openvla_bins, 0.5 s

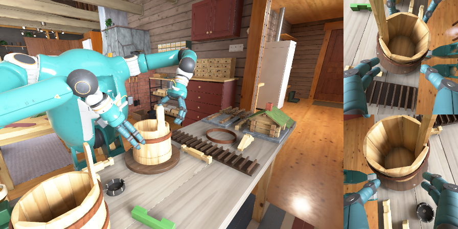R -140 79 553, 38 68 62, 63 30 -71, 90, tips 0 -54 146, 12 54 147, -12 53 147. L -18 9 659, -36 93 -7, -79 -26 55, 89, tips 0 54 146, 12 -53 147, -12 -53 147. Base. Camera 364, -1 -95 -31

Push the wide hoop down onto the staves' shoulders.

128 128 128 128 128 128 182 128 128 128 128 128 128 128 128 128 126 150 134 124 137 130 181 128 128 128 128 128 128 128 128 128 128 128 128
